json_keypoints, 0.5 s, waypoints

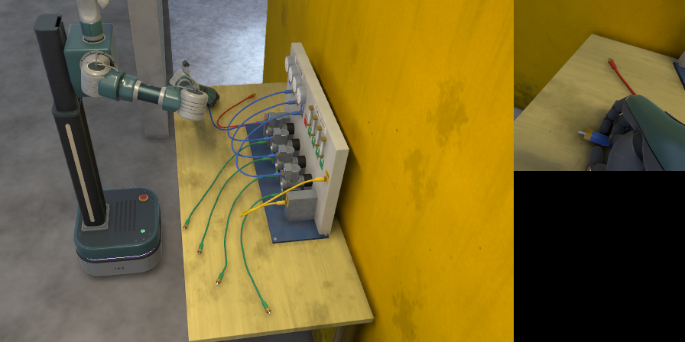R 461 132 -4, 2 40 -92, 100 -6 0, 10, tips 18 29 106, 18 65 107, 6 44 74, -10 40 66, -21 39 59. Base. Camera 345 -1707 1295, 14 72 -68, 99 -15 5
{"arm": {"points": [458.4, 84.0, 106.0, 446.0, 133.1, -3.8, 476.0, 131.3, -3.9], "thumb": [17.6, 29.3, 106.2], "index": [17.7, 65.2, 107.5], "middle": [6.5, 43.5, 74.2], "ring": [-9.7, 40.3, 65.8], "little": [-21.3, 38.8, 59.2]}, "base": [0.0, 0.0, 0.000]}

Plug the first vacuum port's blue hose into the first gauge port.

{"arm": {"points": [458.6, 83.2, 104.7, 449.2, 132.2, -5.0, 472.2, 130.9, -5.1], "thumb": [17.8, 34.4, 105.9], "index": [17.8, 61.2, 107.3], "middle": [6.5, 43.5, 74.3], "ring": [-9.9, 40.3, 66.1], "little": [-20.7, 38.9, 58.7]}, "base": [0.1, 0.0, 0.000]}
